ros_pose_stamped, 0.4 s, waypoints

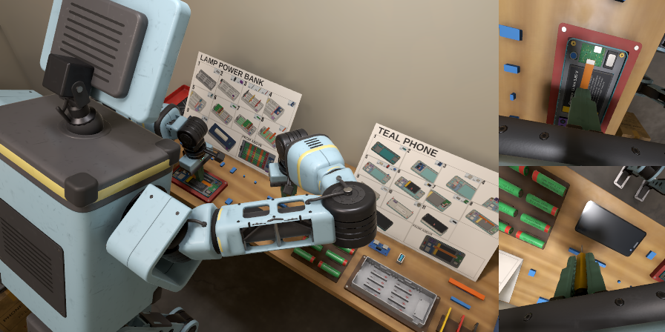R 427 -289 138, 1 1 -100, -65 76 0, 13. L 398 32 27, 0 0 -100, -100 0 0, 0. Base. Camera -218 -632 1075, 54 40 -75, 59 -81 -1
right_pose: {position: {x: 0.4268, y: -0.2890, z: 0.1382}, orientation: {x: -0.347, y: 0.938, z: 0.001, w: 0.004}}
right_gripper: {position: 0.0132}
left_pose: {position: {x: 0.3982, y: 0.0316, z: 0.0271}, orientation: {x: -0.707, y: 0.707, z: -0.001, w: 0.001}}
left_gripper: {position: 0.0000}
base: {forward: 0.0000, left: 0.0000, turn_left: 0.000}

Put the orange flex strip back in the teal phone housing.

right_pose: {position: {x: 0.4275, y: -0.2891, z: 0.1384}, orientation: {x: -0.347, y: 0.938, z: 0.001, w: 0.004}}
right_gripper: {position: 0.0001}
left_pose: {position: {x: 0.3974, y: 0.0410, z: 0.0609}, orientation: {x: -0.723, y: 0.691, z: 0.001, w: 0.001}}
left_gripper: {position: 0.0004}
base: {forward: 0.0001, left: 0.0001, turn_left: 0.000}
